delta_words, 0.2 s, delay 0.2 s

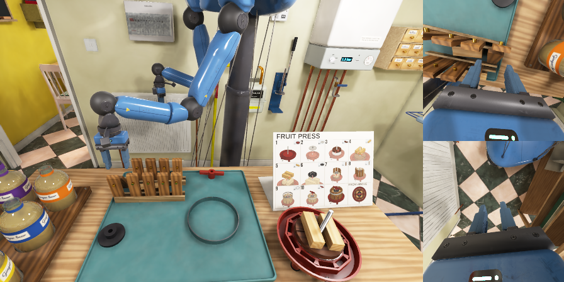R -305 497 1217, 0 100 0, 41 0 -91, 30. L -316 462 557, 2 99 -10, -100 1 -10, 52. Base. Camera 617, 2 53 85, 100 -5 0

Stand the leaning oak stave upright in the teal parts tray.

R right 0 L down 10 away 1 tipaway 0 B500500500
